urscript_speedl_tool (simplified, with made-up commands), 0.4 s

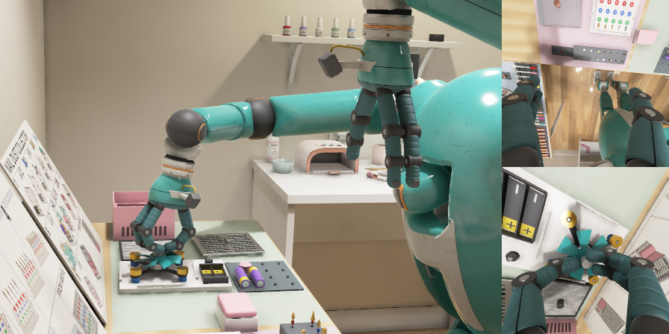R -150 428 1220, -17 98 -12, -76 -21 -62, 10, tips 0 -16 130, 12 8 130, -12 16 132. L 161 163 834, 0 100 0, -25 0 97, 126, tips 0 75 145, 12 -74 147, -12 -74 147. Base. Camera 481, 1 21 98, 100 -4 0

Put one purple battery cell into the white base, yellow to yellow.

right: speedl(in_tool([0.000, 0.000, 0.000, 0.00, 0.00, 0.00]), a=5)
right: rq_move(211)
right: set_thumb([0.000, -0.003, 0.000])
right: set_index([0.000, 0.014, 0.003])
right: set_middle([0.000, -0.001, -0.003])
left: speedl(in_tool([0.000, 0.000, 0.000, 0.00, 0.00, 0.00]), a=5)
left: rq_move(0)
left: set_thumb([0.000, 0.000, 0.000])
left: set_index([0.000, 0.000, 0.000])
left: set_middle([0.000, 0.000, 0.000])
set_base([0.000, 0.000, 0.000])
